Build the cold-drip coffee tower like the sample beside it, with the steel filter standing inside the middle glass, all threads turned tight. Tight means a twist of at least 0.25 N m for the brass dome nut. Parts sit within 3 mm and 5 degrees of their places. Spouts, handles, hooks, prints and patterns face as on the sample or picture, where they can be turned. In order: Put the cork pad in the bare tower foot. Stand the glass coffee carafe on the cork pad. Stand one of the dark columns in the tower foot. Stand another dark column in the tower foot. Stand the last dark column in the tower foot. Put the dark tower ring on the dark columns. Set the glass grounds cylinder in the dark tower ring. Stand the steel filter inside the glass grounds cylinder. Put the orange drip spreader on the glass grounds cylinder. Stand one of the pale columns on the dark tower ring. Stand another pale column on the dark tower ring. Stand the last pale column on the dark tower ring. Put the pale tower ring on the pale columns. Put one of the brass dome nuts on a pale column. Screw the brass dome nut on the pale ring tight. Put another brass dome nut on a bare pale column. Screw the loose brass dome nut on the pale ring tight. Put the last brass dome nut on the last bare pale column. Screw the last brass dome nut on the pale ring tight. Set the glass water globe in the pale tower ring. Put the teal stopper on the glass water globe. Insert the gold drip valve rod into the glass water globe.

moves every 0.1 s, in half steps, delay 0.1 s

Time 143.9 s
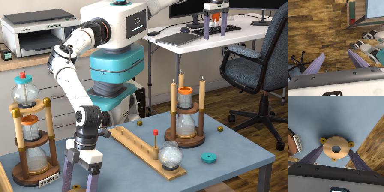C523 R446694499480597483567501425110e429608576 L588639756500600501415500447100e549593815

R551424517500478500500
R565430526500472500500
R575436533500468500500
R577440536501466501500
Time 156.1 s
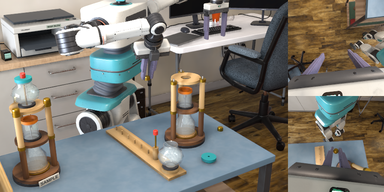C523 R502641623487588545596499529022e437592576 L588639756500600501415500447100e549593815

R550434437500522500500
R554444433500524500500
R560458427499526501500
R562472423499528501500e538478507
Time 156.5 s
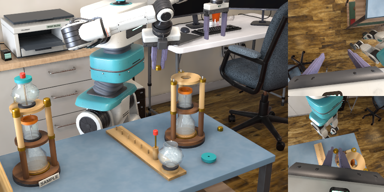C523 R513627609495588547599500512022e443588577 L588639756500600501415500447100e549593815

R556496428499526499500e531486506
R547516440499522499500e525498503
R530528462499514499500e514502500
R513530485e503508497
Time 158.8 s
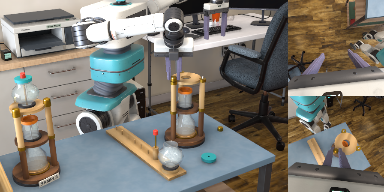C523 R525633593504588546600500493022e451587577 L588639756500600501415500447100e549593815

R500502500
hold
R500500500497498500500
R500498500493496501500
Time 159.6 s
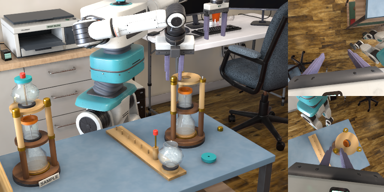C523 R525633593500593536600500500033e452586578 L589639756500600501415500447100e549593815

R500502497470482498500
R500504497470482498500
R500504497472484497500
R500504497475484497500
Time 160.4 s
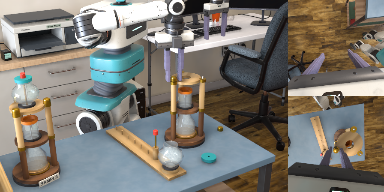C523 R525635592500600500597500522033e453581579 L588639756500600501415500447100e549593815

R500500500500464500500
R500500500501440501500
R500500500500426500500
R500500500500422500500
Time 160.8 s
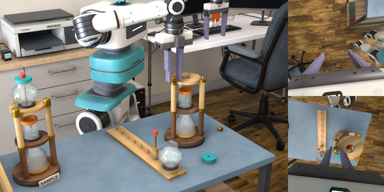C523 R525635592500600500584500555033e453581579 L589639756500600501415500447100e549593815

R499500499500420500500e501502499
R500500500500420500500
R500502500500428500500
R500502500500440500500
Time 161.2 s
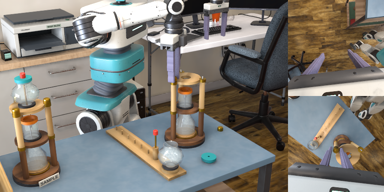C523 R525635592500600500538500592033e453583579 L588639756500600501415500447100e549593815

R500500500500460500500
R500500500500482500500
hold
hold
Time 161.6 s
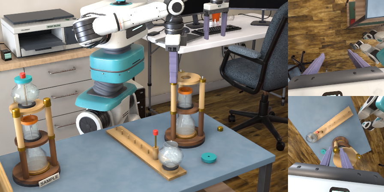C523 R525635592500600500514500599033e453584578 L588639756500600501415500447100e549593815

R500500500500502500467
hold
hold
hold
hold
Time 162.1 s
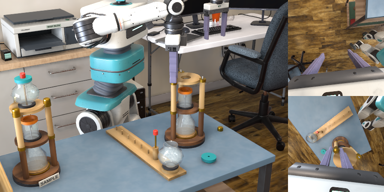C523 R525635592500600500515500599023e453584578 L588639756500600501415500447100e549593815

hold
R500500500500506500500
R500500500500520500500
R500502500500546500500e500490503
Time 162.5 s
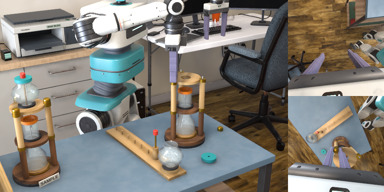C523 R525635592500600500517500599022e453584578 L588639756500600501415500447100e549593815

R500502500500578500500
R500502500500598500500
R500502500500604500500
R500502500500606500500e499488504
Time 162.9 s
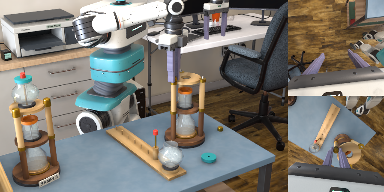C523 R525635592500600500564500576022e452582579 L588639756500600501415500447100e549593815

R500502500500606500500
R500502500500604500500
R500502500501604501500
R500502500500606500500e499488504
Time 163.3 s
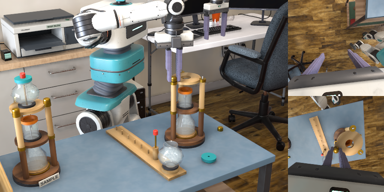C523 R525635592500600499600500507022e452581579 L588639756500600501415500447100e549593815

R500502500500606500500
R500502500500606500500
R500502500500606500500e496490504
R500502500500606500500
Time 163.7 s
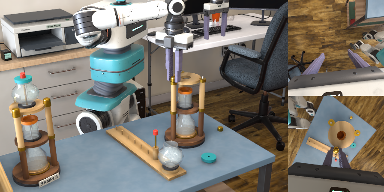C523 R525635592500600500574500433022e452579580 L588639756500600501415500447100e549593815

R500502500500606500500
R500502500500606500500e496488504
R500502500500606500500
R499502501500604500500
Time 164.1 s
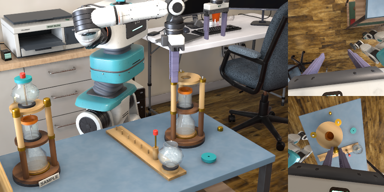C523 R525635592499600500502500400022e452576581 L588639756500600501415500447100e549593815

R499502501500604500500e496488504
R499502501500606500500
R500502500500606500500
R500502500500606500500e497488506
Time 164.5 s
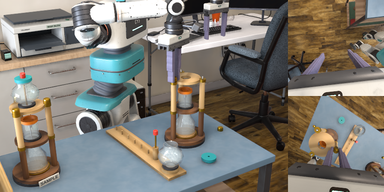C523 R525635592500600500430500429022e451574582 L589639756500600501415500447100e549593815

R501502501500606500500e499496501
R501502501500604500500
R500502500500604500500
R500502500500606500500
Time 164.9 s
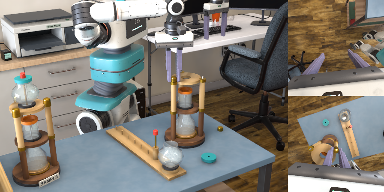C523 R525635592500600500400500501022e451572583 L588639756500600501415500447100e549593815

R500502500500606500500e499504499
R501500501500596500500
R501500501500578500500
R501500501500552500500
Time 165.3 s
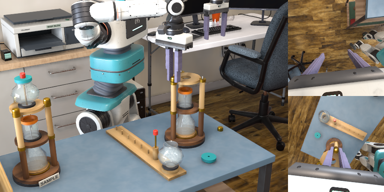C523 R525635592500600500430500571022e451572583 L588639756500600501415500447100e549593815

R500500500500524500500
hold
hold
R501500501500500500511
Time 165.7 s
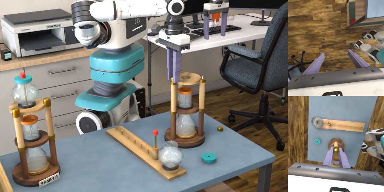C523 R525635592500600500449500586022e451571583 L588639756500600501415500447100e549593815

hold
hold
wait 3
R499500499500498500500
R499500499500486500500
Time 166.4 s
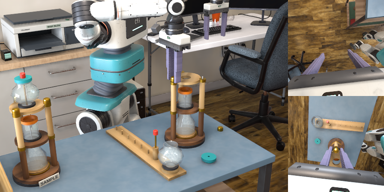C523 R525635592500600500449500586033e451571583 L589639756500600501415500447100e549593815

R500500500500468500500
R500500500500438500500
R500500500500410500500
R500500500501396499500
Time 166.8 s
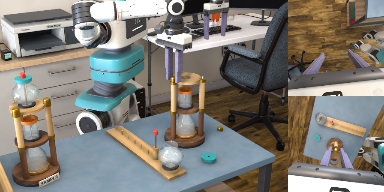C523 R525635592500600500428500569033e451573582 L589639756500600501415500447100e549593815

R500500500500394500500e499510496
R500500500500394500500
R500498500500392500500
R500500500500394500500
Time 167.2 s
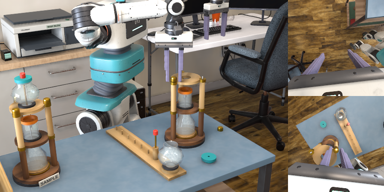C523 R525635592500600500400500497033e451575581 L588639756500600501415500447100e549593815

R500500500500394500500e500506497
R500500500500394500500
R500500500500394500500
R500500500500392500500
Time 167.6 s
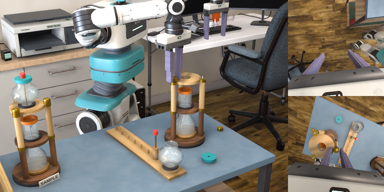C523 R525635592500600500434500425033e452578580 L589639756500600501415500447100e549593815

R500500500500392500500e500506497
R500500500500394500500
R500500500500394500500
R500502500500394500500
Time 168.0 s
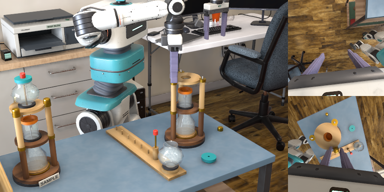C523 R525635592500600500510500400033e452580580 L588639756500600501415500447100e549593815

R500500500500394500500e501506499
R500500500500394500500
R500498500500394500500
R499500499501394501500e501504499
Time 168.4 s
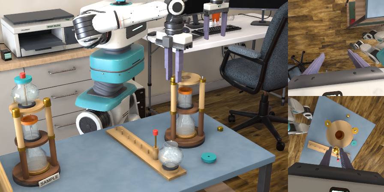C523 R525635592500600499579500438033e453582579 L588639756500600501415500447100e549593815

R500500500501392501500
R500500500500392500500
R500500500500394500500
R500500500500394500500e503502500
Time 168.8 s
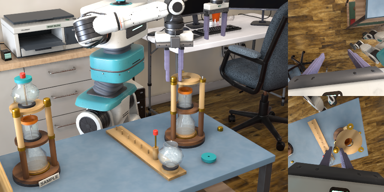C523 R525635592500600500599500516033e453584578 L589639756500600501415500447100e549593815

R501500499500394500500
R500500500500394500500
R500500500500396500500
R500500500500412500500
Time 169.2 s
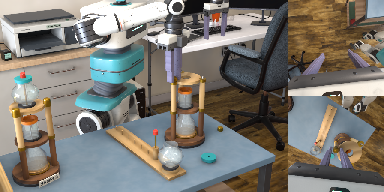C523 R525635592500600500557500582033e453585578 L588639756500600501415500447100e549593815

R500500500500432500500e500500500
R500500500500462500500
R500500500499488499500
hold
